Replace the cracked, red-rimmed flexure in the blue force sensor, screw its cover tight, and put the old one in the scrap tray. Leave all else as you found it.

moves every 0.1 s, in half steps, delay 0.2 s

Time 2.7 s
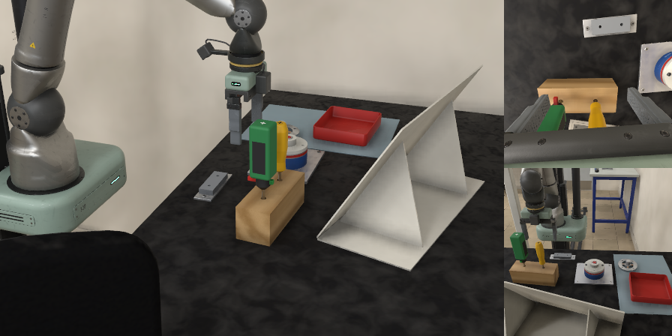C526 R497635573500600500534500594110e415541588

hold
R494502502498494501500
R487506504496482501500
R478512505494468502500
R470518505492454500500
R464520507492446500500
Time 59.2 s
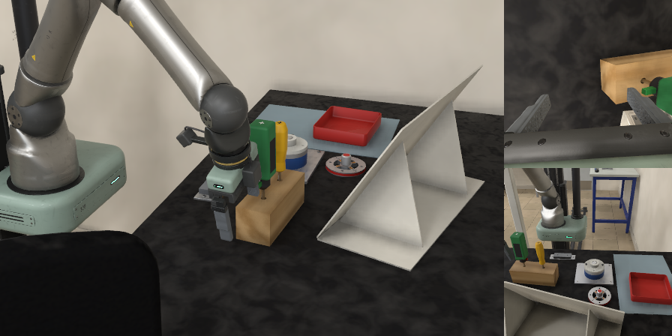C526 R494656527510597524540474588109e430554564

R507500517
R505498511
R505498509
R505500509
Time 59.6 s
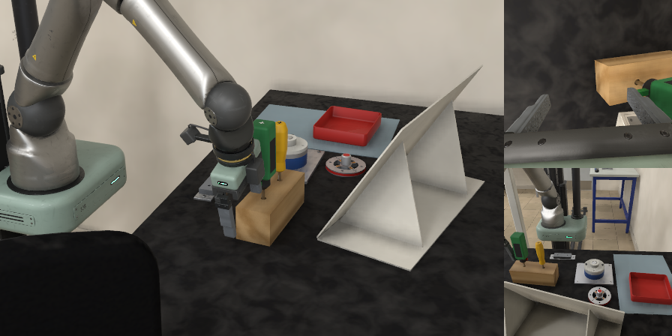C526 R496656530510597524539474588109e430553566

R505500511
R505500511
hold
hold
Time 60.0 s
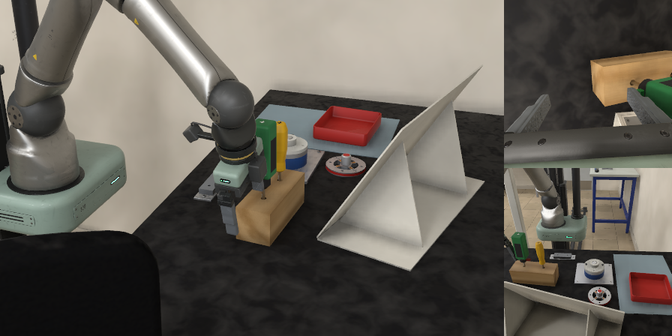C526 R497656532510597524539474588109e430553566

hold
R495488489
R490472480
R492450481
R498432492
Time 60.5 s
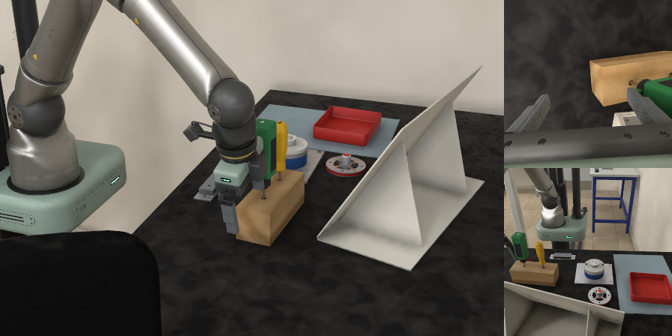C526 R497655531510597524539474588109e430553566

R499416496
R499408498
R500406500
R501408504500500500495
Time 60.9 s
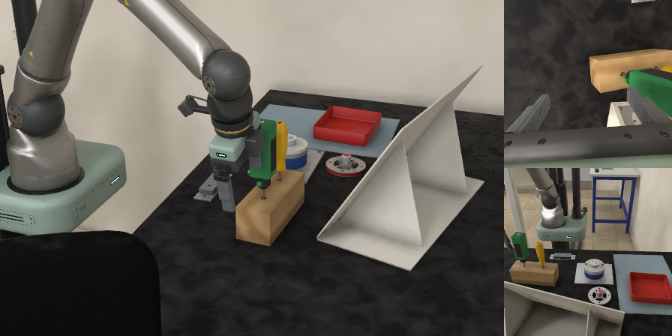C526 R495638529510597524539474588109e424549570

R507416515496500501500
R513428528491500505484
R522456550485500507500
R529482567480500508485
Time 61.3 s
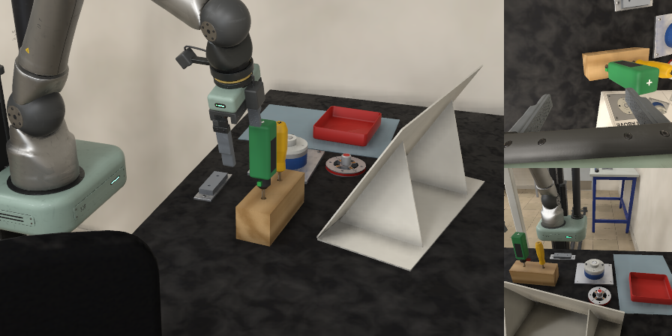C526 R496618531510597521539476589090e421546575

R530500572478498511500
R529512567480500510495
R522518550485500507500
R514518531490500503500
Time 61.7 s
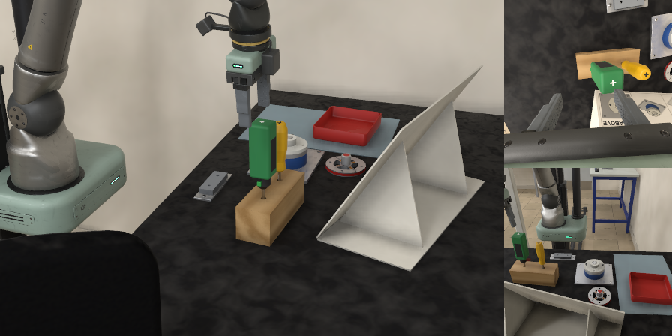C526 R502614545503600507540493591068e421544583

R506512513494500502500
hold
hold
hold
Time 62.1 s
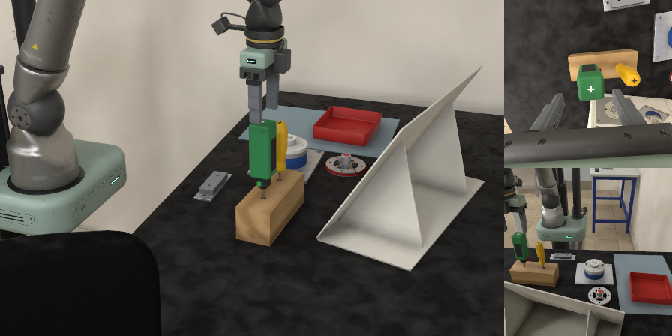C526 R505617551500600500540500592068e422544585

R496520501
R494542502501502498500
R496562501
R498570501
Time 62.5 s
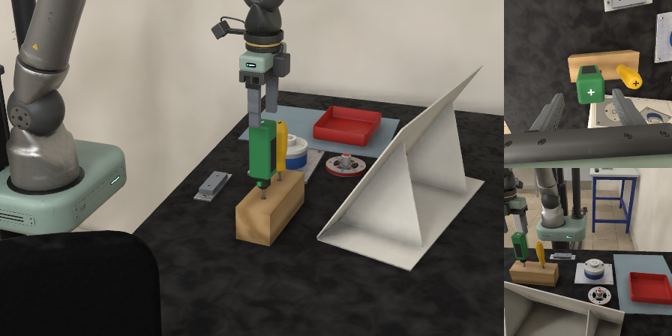C526 R505621551500600500540500592068e422544585

R500562500
R498546501
R500524500
R500506500
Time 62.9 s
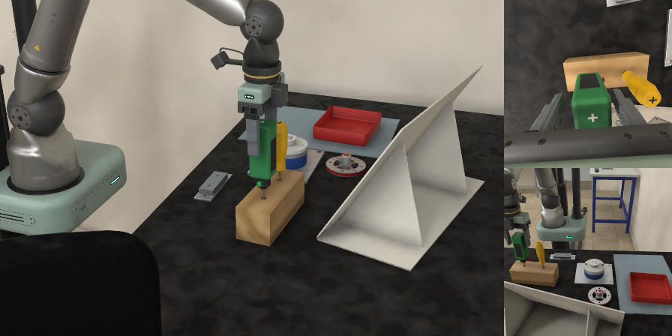C526 R504634551501600500541499591068e425545584

hold
R500498500500500500460
R500500500500500500460
R500500500500500500460
R500500500500500500490
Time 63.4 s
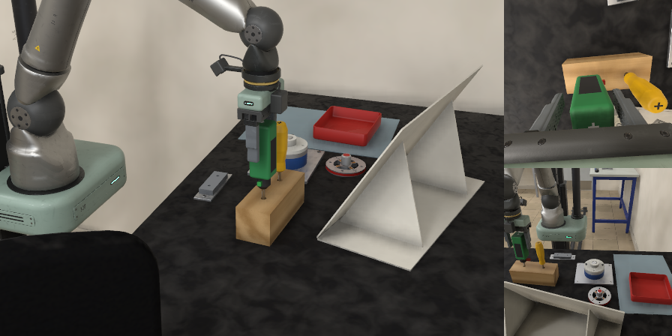C526 R504636551501600500541499591043e425546583

R500500500500500500490
R500500500500500500490
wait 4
R500480500
R500458500
R500434500
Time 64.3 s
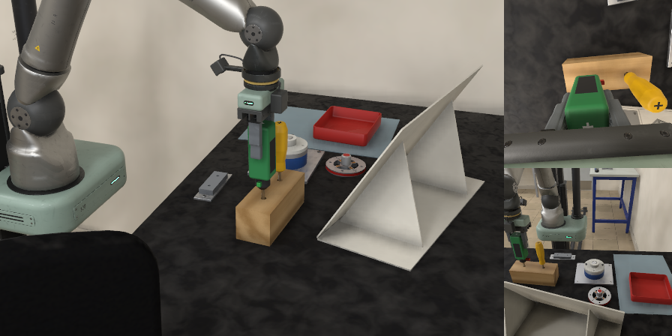C526 R504636551501600500541500591042e425546584

R500420500
R499416509
R496424522
R493446552
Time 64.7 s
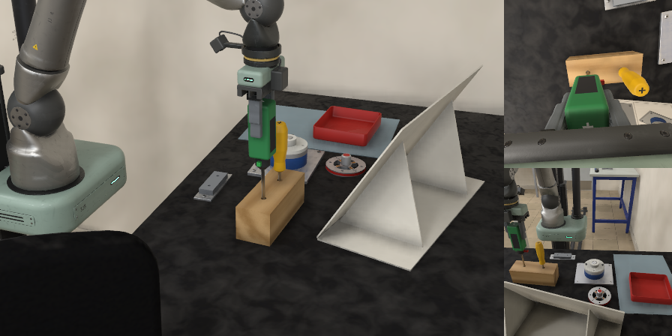C526 R504623551501600500541499591042e422544585

R487466581
R486486596
R489500600501500502500
R497506601
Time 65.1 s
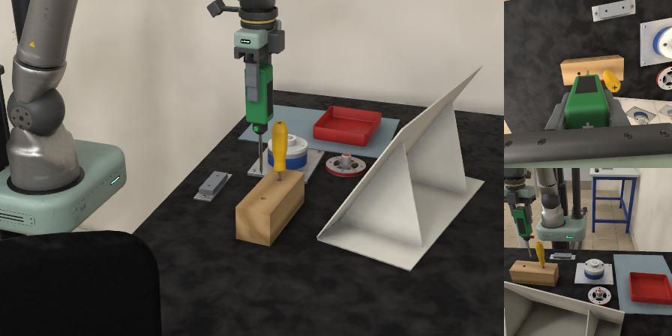C526 R502611563501600500541500591042e416541589

R508508602
R520508600502500501500
R532508597
R543508592
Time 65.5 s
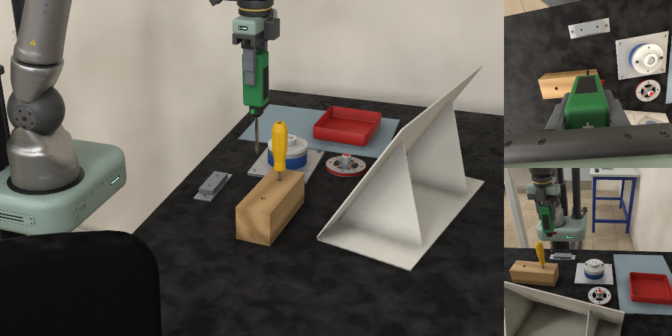C526 R502612585500600500541500591042e413540594

R548510588
R548518582
R543524571
R528528544
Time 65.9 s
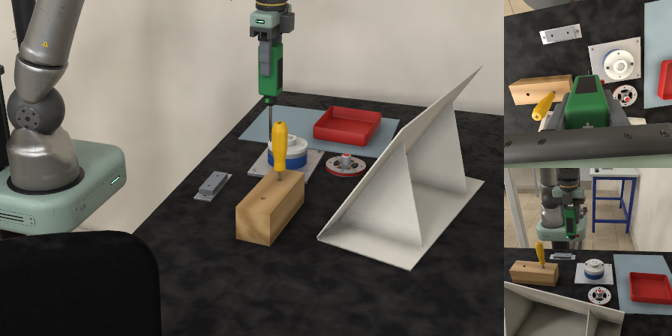C526 R511614606499600501541500591042e422543598

R512526519
R504514505
hold
R499498498501500502500
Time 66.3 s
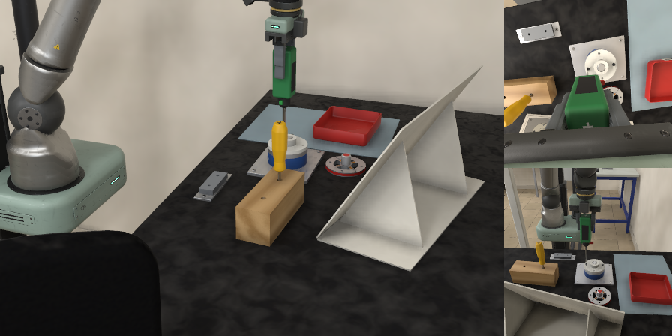C526 R518621617499600501541499591042e430547601

hold
hold
R498498501
R498504499
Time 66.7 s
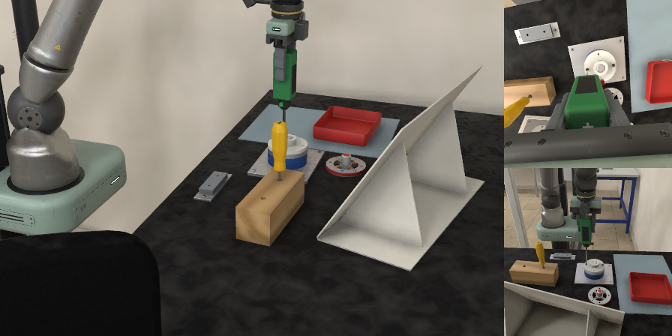C526 R518621617499600501541499591042e431547601

R498508499
R499510498
R499512498
R499512498
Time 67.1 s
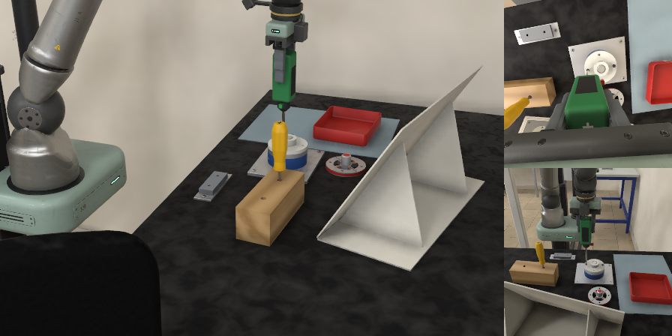C526 R517622617499600501541499591042e430547601

R500514500
R500512500
hold
hold
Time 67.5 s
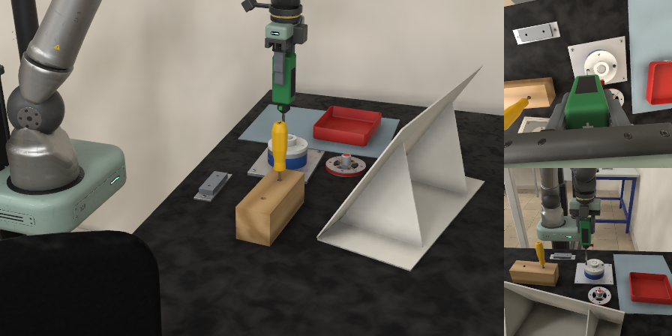C526 R517623617499600501541499591042e431547601

R500510500
hold
hold
R500510500
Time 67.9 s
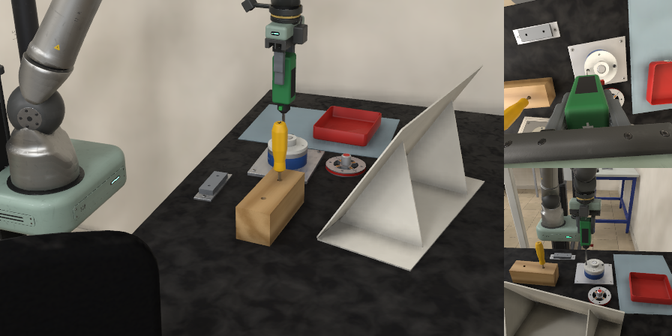C526 R517623617499600501541499591042e431547601

hold
hold
R500512500
hold
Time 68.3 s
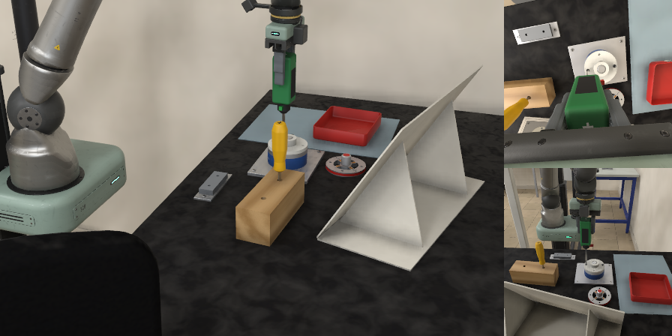C526 R517623617499600501541499591042e431547601

hold
R500510500
hold
hold
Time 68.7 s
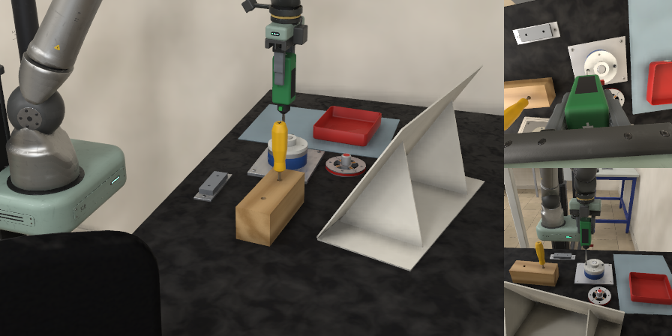C526 R517623617499600501541499591042e431547601

R500510500
hold
R500512500
hold
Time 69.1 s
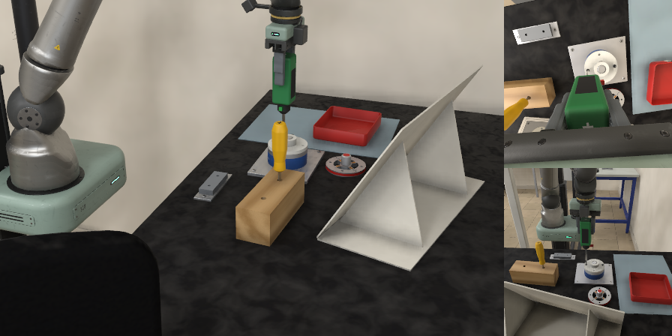C526 R517623617499600501541499591042e431547601

hold
hold
hold
hold
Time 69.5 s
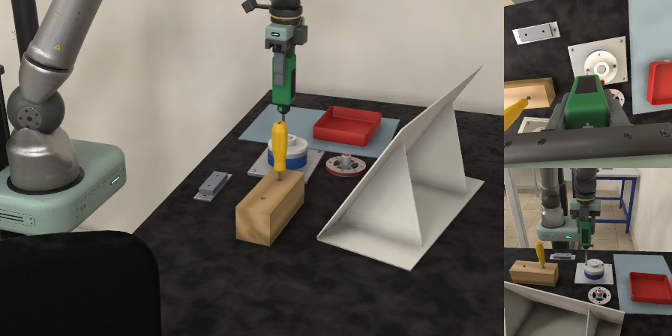C526 R517624617499600501541499591042e431547601

hold
hold
hold
hold
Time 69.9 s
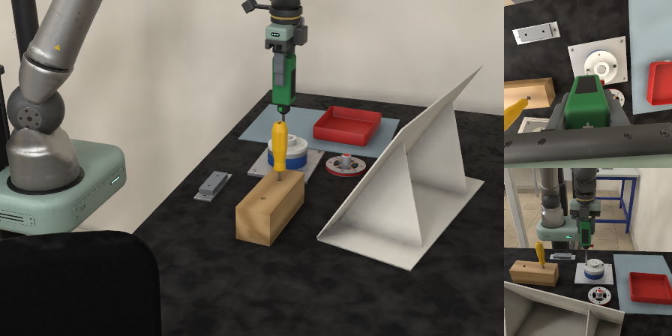C526 R517624617499600501541499591042e431547601

R500512500
hold
R500510500500500500500
hold
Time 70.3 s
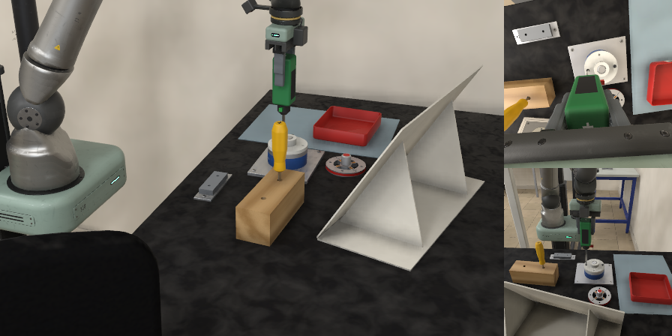C526 R517624617499600501541499591042e431547601

hold
hold
hold
hold
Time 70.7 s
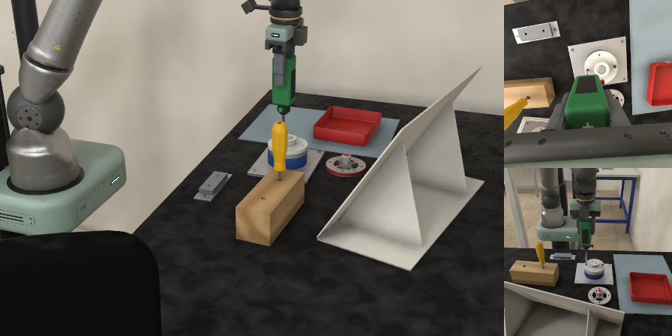C526 R517624617499600501540499592042e431547601

hold
hold
R499508498500502500500
R499504498500500500500
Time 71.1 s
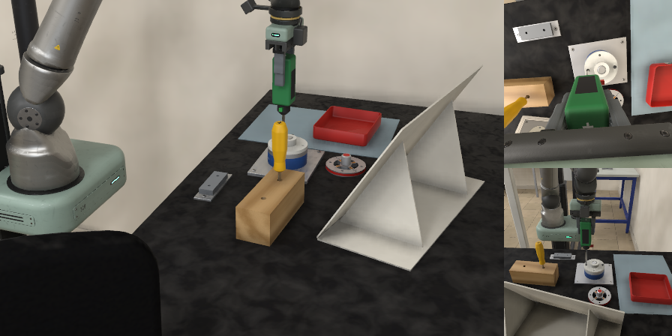C526 R517624617499600501539499592042e431547601

R499496498
R500486500500500500500
R502468506
R505450515500500500500
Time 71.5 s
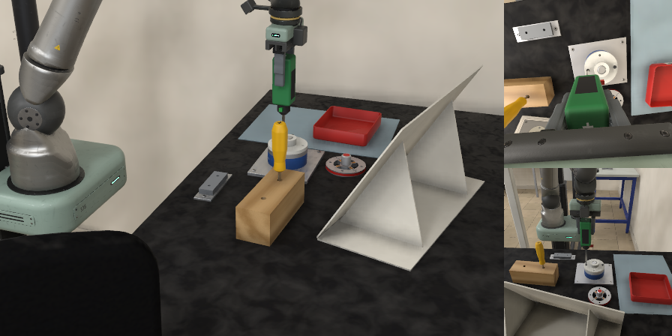C526 R517624617499600501538499592042e430547600

R513466536
R521486556500502500500
R522502566500504500500
R519514563500504500500
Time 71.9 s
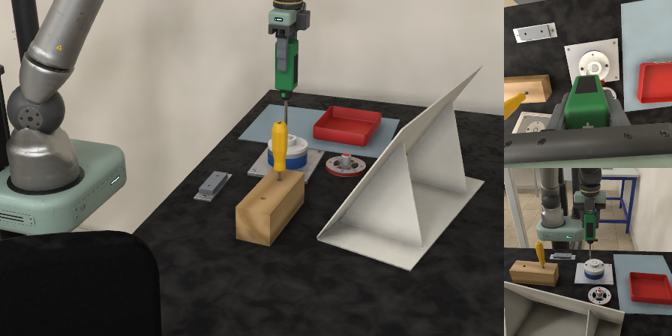C526 R520616624499600501539499592042e433548603

R513520542
R506520519
R502512506
hold
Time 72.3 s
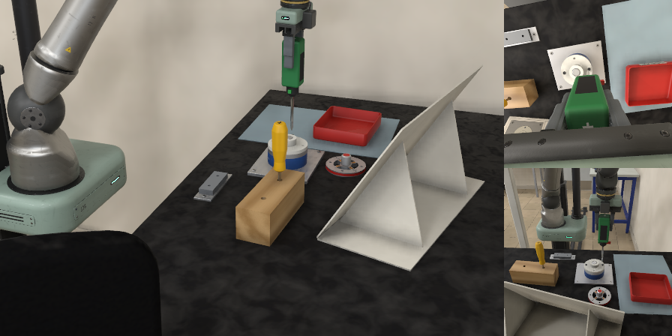C526 R523620634499600501540500591042e437551607

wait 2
R499500498
R501506496
R501510498
R500510500
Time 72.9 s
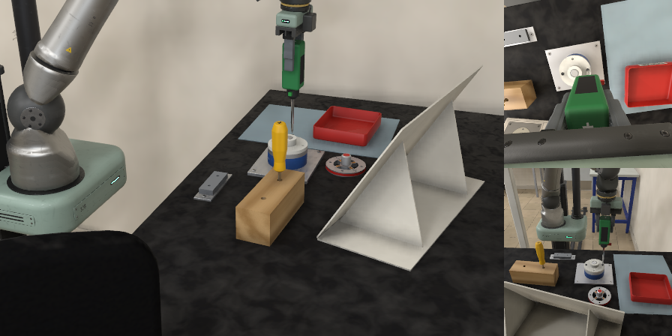C526 R523621634499600501540499592042e438552607

R500510500
R499512498
R499514498
hold
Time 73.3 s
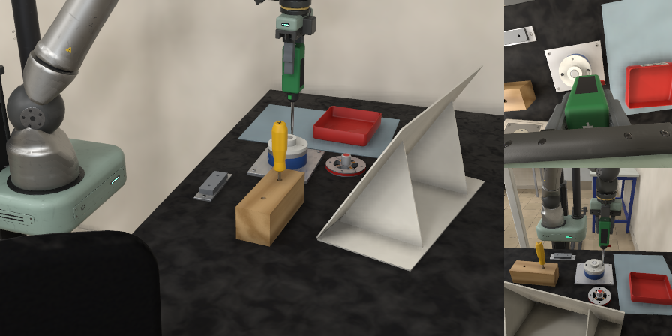C526 R523623634499600502540499592042e438552607

hold
R502512499
hold
hold
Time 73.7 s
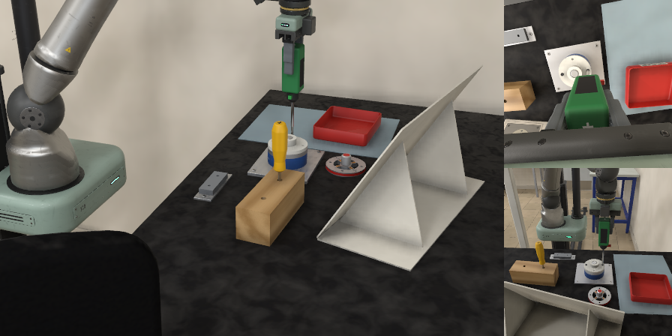C526 R523623634499600502540499592042e438552607

R500512500
hold
R500514500
hold
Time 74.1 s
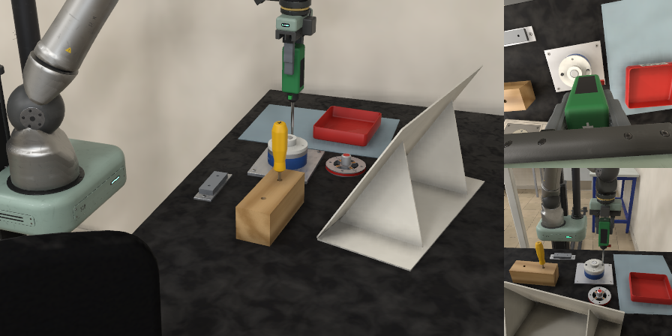C526 R523623634499600502540499592042e438552607

hold
hold
hold
hold
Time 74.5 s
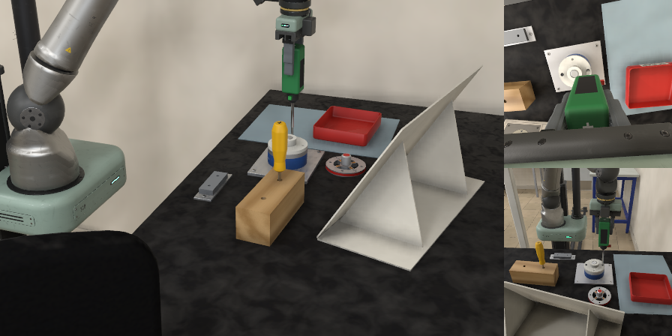C526 R523623634499600501540499592042e438552607

hold
hold
hold
hold
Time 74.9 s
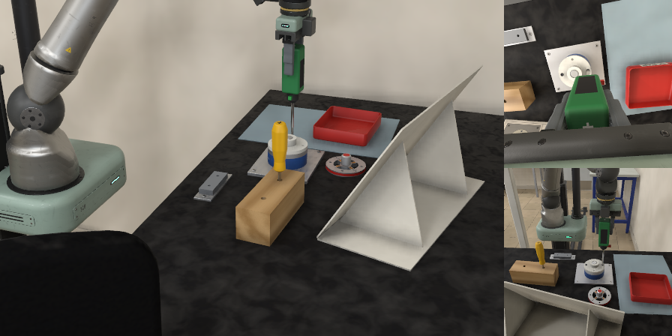C526 R523623634499600501540499592042e438552607

R500512500
hold
hold
R501512498
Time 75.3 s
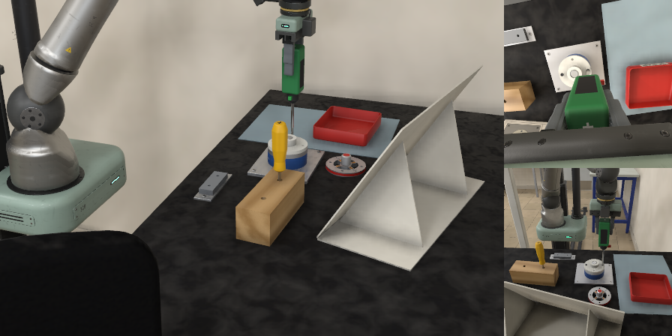C526 R523624634499600501540499592042e438552607

hold
R500512500
R500512500
hold
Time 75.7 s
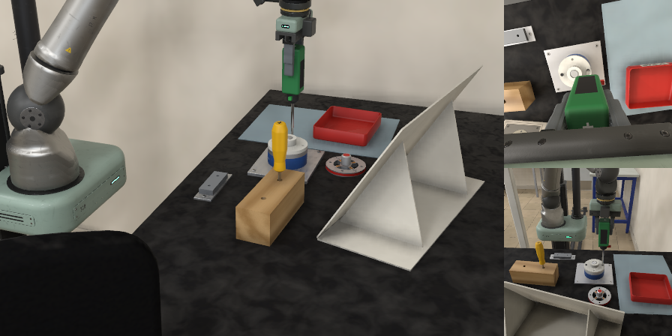C526 R523624634499600502540499592042e438552606

hold
R500514500
hold
hold
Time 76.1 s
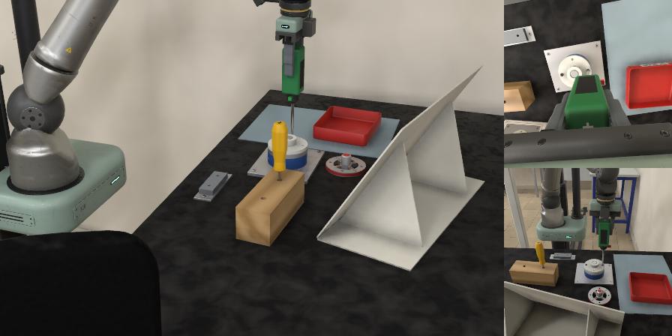C526 R523624634499600502540499592042e438552607

hold
hold
hold
hold
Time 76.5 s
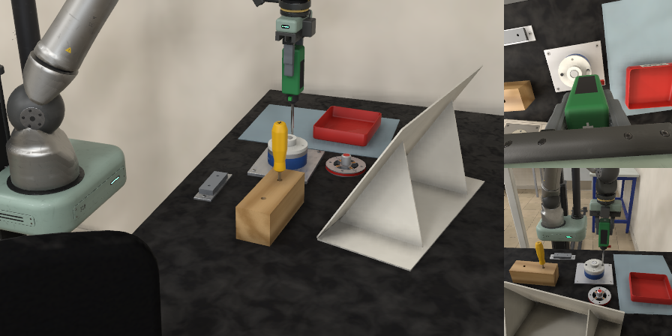C526 R523624634499600501540499592042e438552607

hold
R501512498
hold
hold
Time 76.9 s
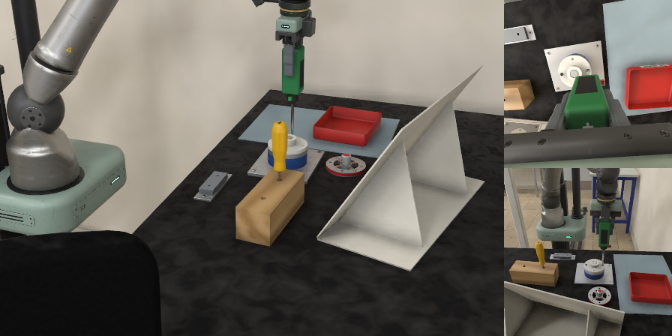C526 R523624634500600501538499592042e438552607

R501508498500504500500
R501504498500500500500
R501494498
R499480498500498500500
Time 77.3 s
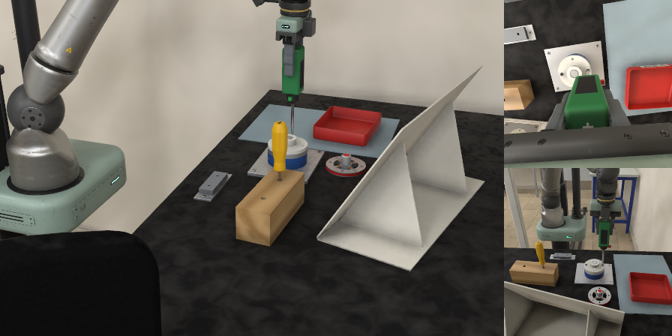C526 R523624634499600501538499593042e438552606

R495456491498494501500
R487438479498488501500
R475450453500474500500
R462464430500462500500
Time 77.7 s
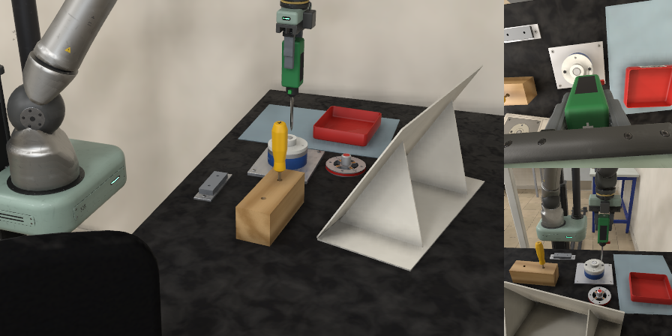C526 R522616631499600501533500594042e436551605

R454478418500454500500
R451488415500450500500
R452492412500450500500
R454492412500450500500
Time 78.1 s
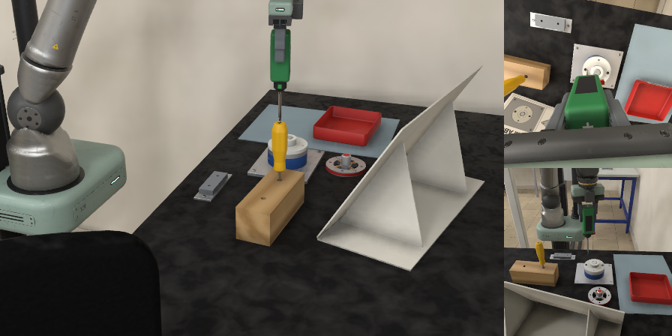C526 R514611617499600501505499600042e427546600

R461492407498450501500
R471492404498448501500
R483492403500448500500
R495492401500448500500
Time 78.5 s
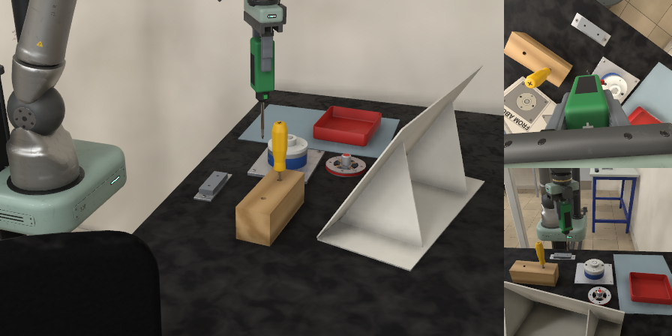C526 R504610596499600500466500594042e416541595

R503492399498450501500
R505492400498450501500
R507494400500450500500
R508500401500450500500
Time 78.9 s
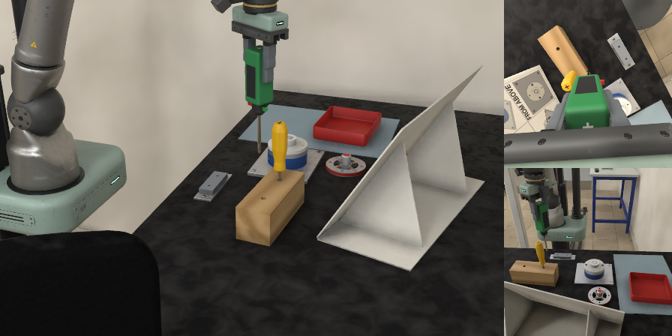C526 R503608571499600500429499570042e416541589

R506520419500458500500
R505538440499468498500
R502542466499482498500
R500536487498494501500
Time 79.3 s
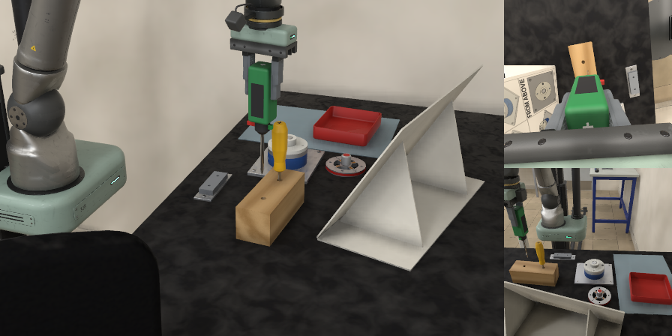C526 R505611554499600500411499546042e419543583

R499518498
R500504500500500500500
hold
hold
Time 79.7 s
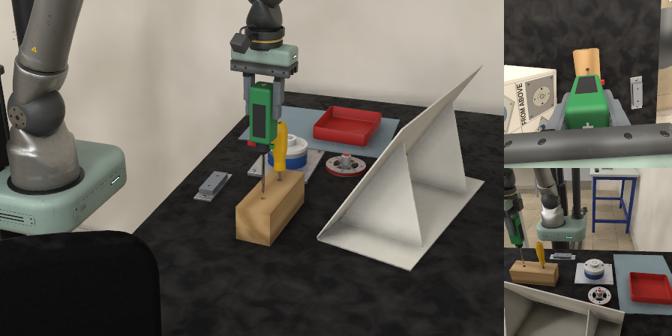C526 R505618551499600499409500541042e421544581

R500512500
R502526499
R502534499
R501538502
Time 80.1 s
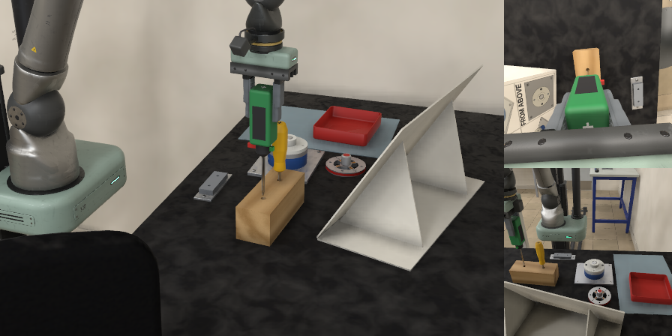C526 R505620551499600499409500541042e421545581

R500548500
R500556500
R500548500
R500530500
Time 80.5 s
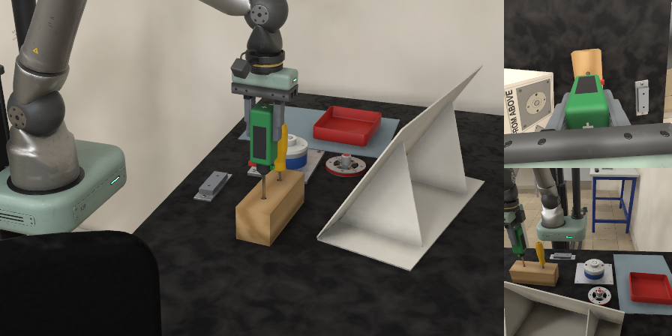C526 R505630551499600499409500541042e423546580

R500514500
hold
hold
R500500500500500500524
